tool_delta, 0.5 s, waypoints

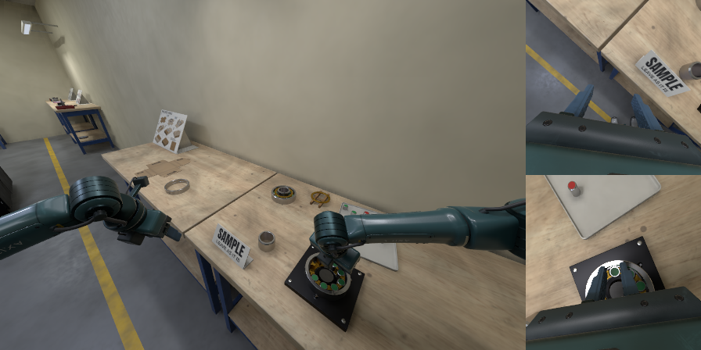R 210 463 319, 34 90 28, 65 0 -76, 24. L -266 369 329, 8 90 43, 99 -1 -16, 68. Base. Head -1 29. Camera 517, 0 49 87, 100 0 0

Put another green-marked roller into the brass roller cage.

R564485501507501488500 L500500500 B500500500
